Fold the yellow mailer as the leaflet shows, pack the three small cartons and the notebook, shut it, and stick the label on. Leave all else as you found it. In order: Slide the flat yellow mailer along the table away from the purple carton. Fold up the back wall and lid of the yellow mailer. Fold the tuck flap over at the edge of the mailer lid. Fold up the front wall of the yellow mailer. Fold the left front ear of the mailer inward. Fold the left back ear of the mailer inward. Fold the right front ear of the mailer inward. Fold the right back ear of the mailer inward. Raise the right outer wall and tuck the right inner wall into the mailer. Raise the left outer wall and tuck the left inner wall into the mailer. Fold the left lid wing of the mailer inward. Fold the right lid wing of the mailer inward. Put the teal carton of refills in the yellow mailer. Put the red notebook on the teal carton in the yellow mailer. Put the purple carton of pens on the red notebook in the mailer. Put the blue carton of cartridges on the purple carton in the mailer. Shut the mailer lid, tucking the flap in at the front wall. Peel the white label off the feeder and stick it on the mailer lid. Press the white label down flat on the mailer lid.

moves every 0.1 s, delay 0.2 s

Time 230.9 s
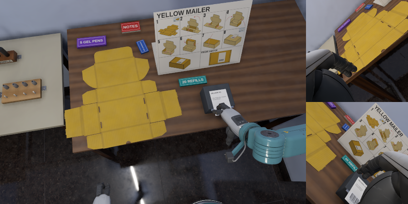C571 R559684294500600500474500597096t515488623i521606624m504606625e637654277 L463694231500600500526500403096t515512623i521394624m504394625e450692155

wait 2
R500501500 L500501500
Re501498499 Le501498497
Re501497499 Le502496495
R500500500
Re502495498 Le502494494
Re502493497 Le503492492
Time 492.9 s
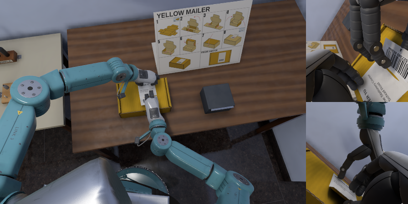C571 R495716329492579561489438578020t515528624i521562625m504562625e564689242 L493718350499598519401501485031t515477624i521431625m505430625e414642305

Rt501500500
R501500499500500500500i500503500m500503500 Li500494501
R502498493502500500500
R503495485505500501500t499501501 Li501493501
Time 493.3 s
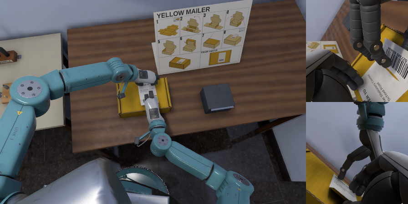C571 R495716329492579561489438578021t516527624i521563625m504562625e564689242 L492718350499598519401501486031t515476624i521431625m505430625e414642305

R504492480507500501500
R505490479507500501500t499501500
R507491482505500501500
R511492488
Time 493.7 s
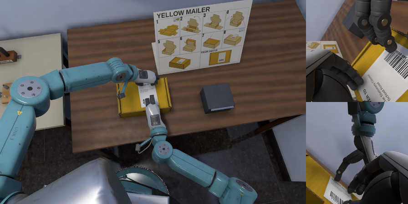C571 R496713322491574567490433573023t515528625i521565626m504565625e566689237 L492718350499598519401501486031t515476624i521430625m505430625e414642305

R518493495 Lt500501500
R526493499
R537492501
R546490502
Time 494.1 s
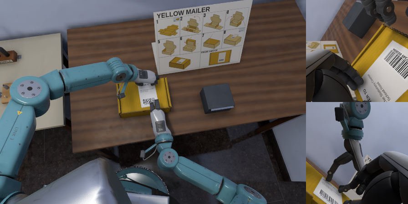C571 R503709317490572569490431571022t515528624i521565626m504565625e574686231 L492718350499598519401502485031t515476624i521430625m505430625e414642305

R550490502
R549490502 Li500493502
R540491501 Lt499501500i500492502
R529493501
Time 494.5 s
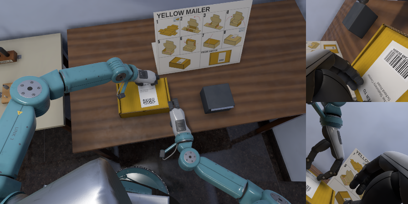C571 R520705317490572569490431571022t515528624i521565626m504565625e586676228 L492718350499598519401502485031t515476624i521430625m505430625e414642305

R516497501
hold
hold
Lt501500500
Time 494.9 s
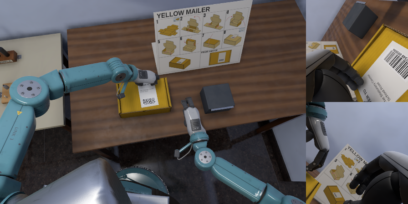C571 R530703317490572569490431571022t515528624i521565626m504565625e594666224 L492718350499598519401502486032t515477624i521431626m505430625e413642305

R501501501 Li501491501
L499504499
L500498498500501501500
L502494493502501501500
L502494487504501501500i500497500
L502497482506500501500i499505499e493488502
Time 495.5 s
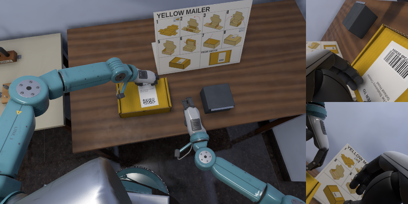C571 R531703317490572569490431571022t515528624i521565626m504565625e594666224 L492717350499598519401502486035t515477624i521425626m505430625e413642305

L501501482506500501500i499507499e492496501
L501505487505500500500i500506499e495503500
L501510494
L501510498
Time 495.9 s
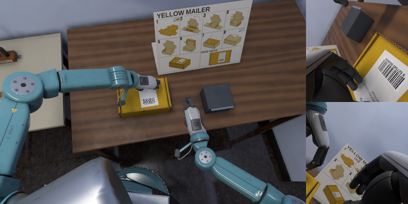C571 R531703317490572569490431571022t515528624i521565626m504565625e594666224 L493716344498596527401502487034t515477624i521427626m505430625e410637306

hold
L499503499
L499496499t500496499i500502500m500502499
L500494494501500501500t501492499i500505499m500503499
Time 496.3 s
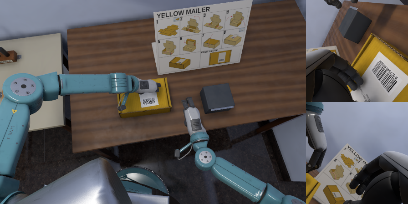C571 R531703317490572569490430571022t515528624i521565626m504565625e594666224 L493718342499596529401503487033t515478624i521430625m505430625e410639305

L502494487504500501500t500500501i500499500m499500500
L502499483506500500500t500503501i500498501
L502502484506500500500i500497501
L502505489505500500500m500499500
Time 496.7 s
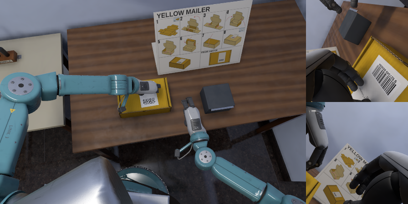C571 R531703317490572569490431571022t515528624i521565626m504565625e594666224 L494716340498595531401502487026t516473624i521433625m504432625e408639305

L501509495
L501510498
L500506500
L499503500
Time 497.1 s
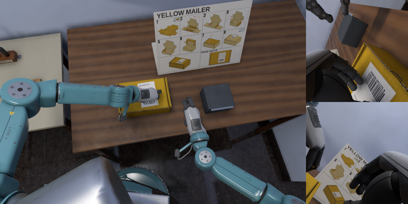C571 R531703317490572569490431571022t515528624i521565626m504565625e594666224 L494718335498593537401503487032t515477625i521430625m504430625e406645304

L499497499
L500493495t500499500
L502493489
L502498485e498501499
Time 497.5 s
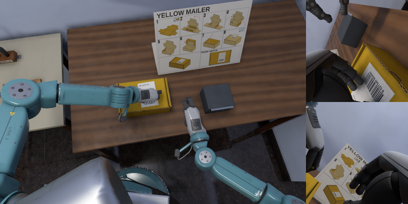C571 R531703318490572569490431571022t515528624i521565626m504565625e594666224 L494717335498593537401503487032t515477625i521430625m504430625e405644304

L502502485e499504499
L502506489e500506498
L501511494e502508498
L500510498
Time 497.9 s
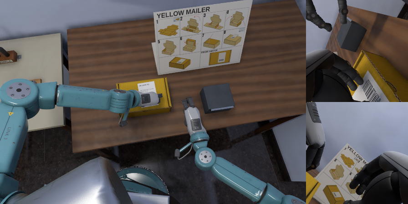C571 R531703317490572569490431571022t515528624i521565626m504565625e594666224 L495716330498593537401503487031t515476624i521430625m504430625e405645304

hold
Lt501501500
hold
hold
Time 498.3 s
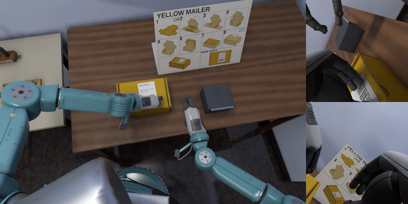C571 R531703317490572569490431571022t515528624i521565626m504565625e594666224 L495718328498593538401504487031t514476624i520431625m504430625e405647303

R502498494t500494500i500506500m500506500 L498497499t501507500i501492500m500495500
R505496489t500489500i500511500m500512500 L497488499t501514500i502485500m500489500
R511495489t500484500i500515500m500516501 L494475498t500517500i501480500m500484500
R518496493t500482500i500517500m500517501 L488469496t500514500i500487500m500486500
R532494496t500486500i500513500m500513500 L479471493t500507500i499494500
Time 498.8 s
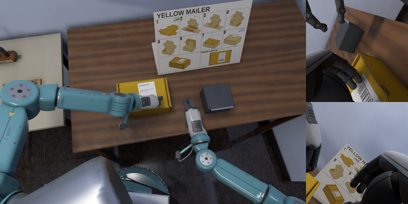C571 R532702315490572569490431571033t515523624i521571626m504571625e596664223 L495717328498593537401503487044t515483624i521423625m504425625e404646304

R544493496 L470478489t500503500
R552492496 L461485485
R553493496 L456490483i500501500e456489487
R545494497 L454493482e455490483
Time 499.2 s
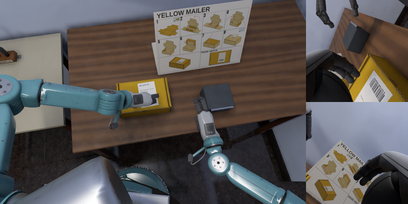C571 R547699312490572569490431571069t515505625i521588626m504589625e604646218 L485704324498593538401503487070t515496624i521410625m504411625e390637303

R534495497 L455493482e456491480
R519497499 L462495485e464493481
R507499500 L473496489e474494485
L486498495e487496492
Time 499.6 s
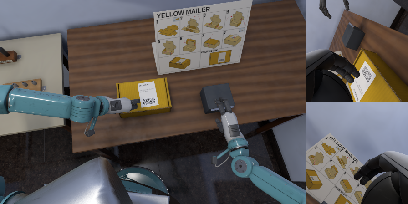C571 R563697311490572569490431571070t515504624i521589626m504589625e606634218 L468701318498593538401503487070t515496624i521411625m504411625e376635297

hold
L499500500
L500500500
hold
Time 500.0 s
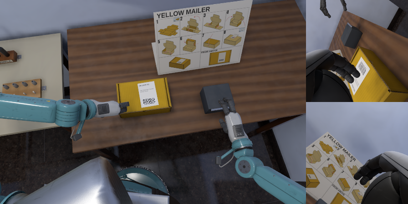C571 R564697311490572569490431571070t515504624i521589626m504589625e606633218 L460700315498593538401503487070t515496624i521411625m504411625e368633293

hold
hold
hold
hold
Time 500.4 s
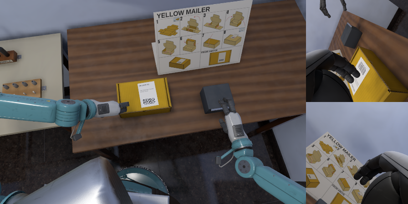C571 R564697311490572569490431571070t515504624i521589626m504589625e606633218 L460700315498593537401503487070t515496624i521411625m504411625e368633293

hold
hold
hold
hold
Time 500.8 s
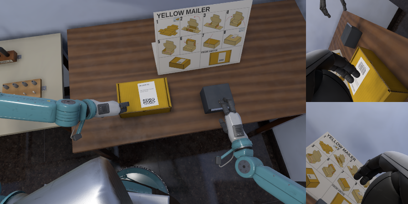C571 R564697311490572569490431571070t515504624i521589626m504589625e606633218 L460700315498593537401503487070t515496624i521411625m504411625e368633293

done
